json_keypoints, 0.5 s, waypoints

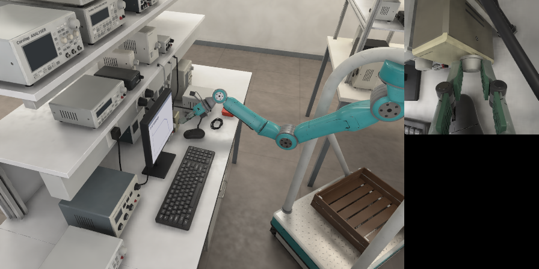R 887 -637 956, 80 -24 -55, -57 -59 -57, 23. Camera 1410 430 1842, -40 -66 -64, -87 50 2
{"arm": {"points": [791.5, -607.4, 1022.6, 899.4, -624.0, 968.3, 874.9, -649.1, 944.1]}}

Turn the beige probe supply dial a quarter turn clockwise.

{"arm": {"points": [791.7, -607.8, 1022.1, 903.1, -621.0, 971.3, 870.9, -653.7, 939.7]}}
